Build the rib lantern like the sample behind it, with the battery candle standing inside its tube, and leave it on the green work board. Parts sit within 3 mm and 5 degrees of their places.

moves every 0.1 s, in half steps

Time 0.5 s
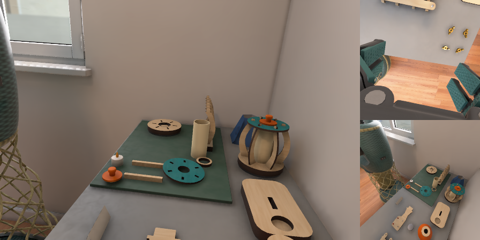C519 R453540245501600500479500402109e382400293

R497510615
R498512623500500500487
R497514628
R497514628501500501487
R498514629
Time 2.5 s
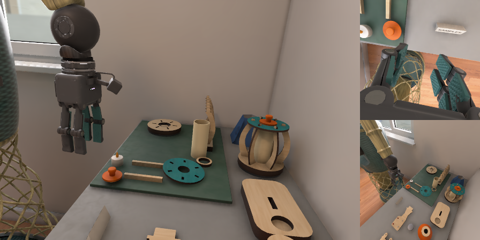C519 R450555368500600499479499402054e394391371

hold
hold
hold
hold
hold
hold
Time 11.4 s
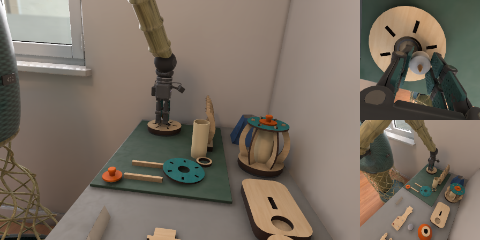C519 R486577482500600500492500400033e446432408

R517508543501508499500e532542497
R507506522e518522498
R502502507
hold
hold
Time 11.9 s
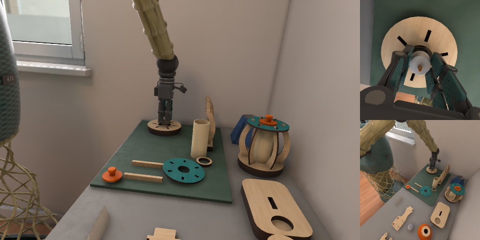C519 R488578487500600500490500400033e450438408

hold
hold
R499500499
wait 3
R499506501e504506498
R497510503501500499500e510512495
R497512503e512514492
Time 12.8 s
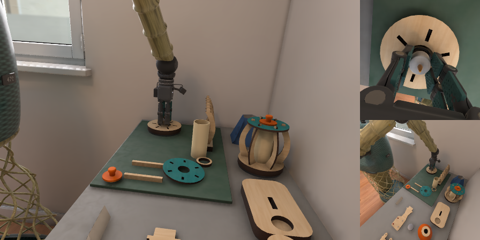C519 R487580487501600501490501400033e451439407

R499510501e512512492
R500510500e510510495
R500510500e506508500
R500508500
hold
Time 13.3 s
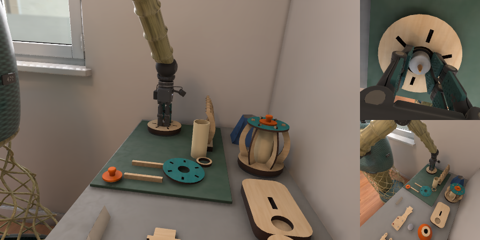C519 R487582487501600501490501400033e453441407

hold
R500502500500500500512
hold
hold
hold
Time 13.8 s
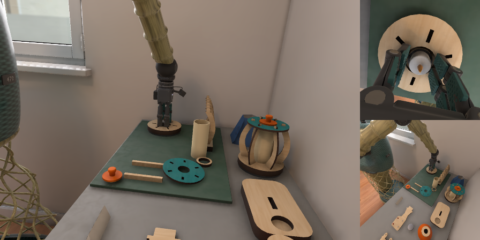C519 R487582487501600501490501401045e453441407

R500492500
R500478500
R500458500
R499444499
R504438490500498500500e492468468
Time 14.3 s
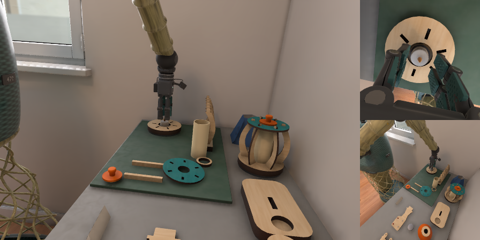C519 R487572487501600501490501400045e451436404

R516438474500492500500e499470450
R536440446499484501512e510474430
R549448420499478501500e519480409
R561458401499472501519e524490394
R565464394499468501500e525498390
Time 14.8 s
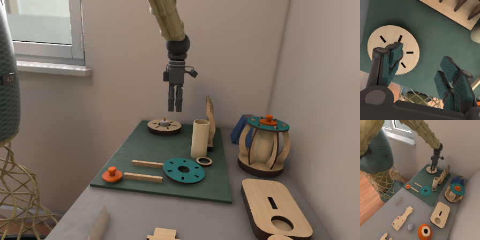C519 R497559471501600500506500400069e454430384

R567470393500466500509e524504391
R567476393500466500500e520508393
R567480393499470501500e516514400
R564484398499474501500e513516409
R555490412497480500500e510514427
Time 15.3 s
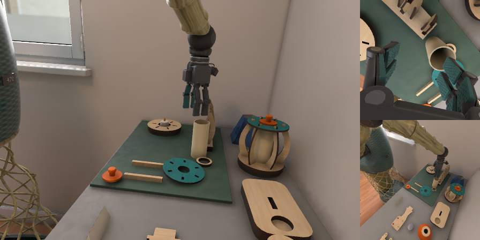C519 R517552439500600501537501407078e459433355

R539498438499486499500
R523502464
R509502487
hold
hold
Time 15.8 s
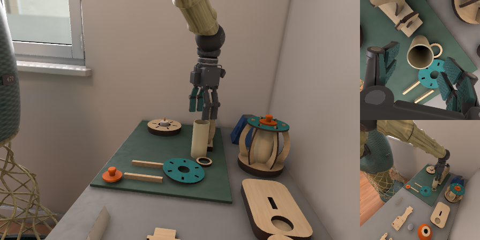C519 R521553432500600500541500409078e460435348

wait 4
R500498503
hold
hold
hold
R500514500
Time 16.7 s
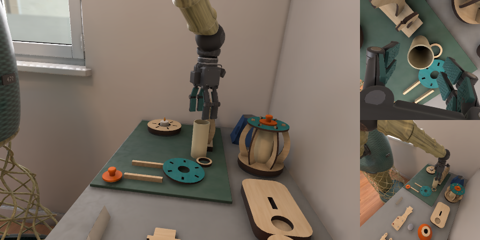C519 R522552433501600500541500409078e460434349

R501528499
R501540499
R500544500
R499540501e514524505
R499530501500498500500
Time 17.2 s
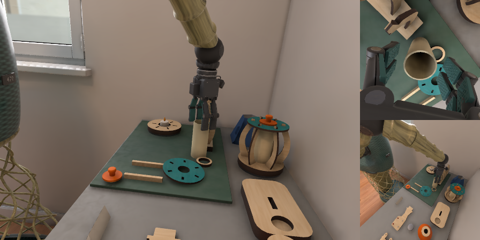C519 R522562433500600500541500409078e463439351

R500520500
R500510500500500500500
hold
hold
R500500500500500500473
